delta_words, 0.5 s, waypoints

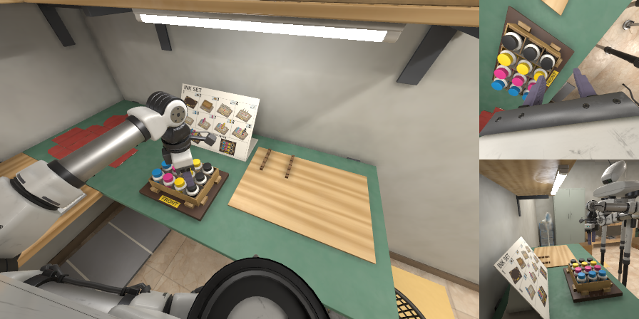R -160 415 336, -1 100 -1, 37 0 -93, 54. Base. Head 14 46. Camera 622, 0 72 70, 100 0 0

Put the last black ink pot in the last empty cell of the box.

done
